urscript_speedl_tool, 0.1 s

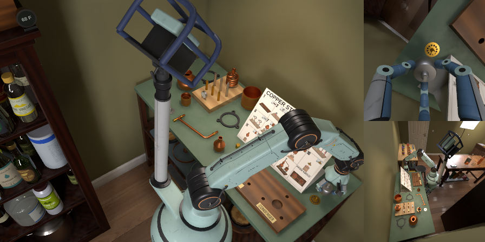R 633 1209 674, -1 100 2, -71 -2 71, 47, tips 0 -30 146, 27 16 146, -29 17 146. Base. Camera 2157, 0 75 66, 100 0 0

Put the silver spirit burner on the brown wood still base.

speedl(in_tool([0.165, 0.143, -0.016, -0.04, -0.03, 0.00]), a=5)
rq_move(196)
set_thumb([0.000, 0.000, 0.000])
set_index([0.000, 0.000, 0.000])
set_middle([0.000, 0.000, 0.000])
set_base([0.000, 0.000, 0.00])
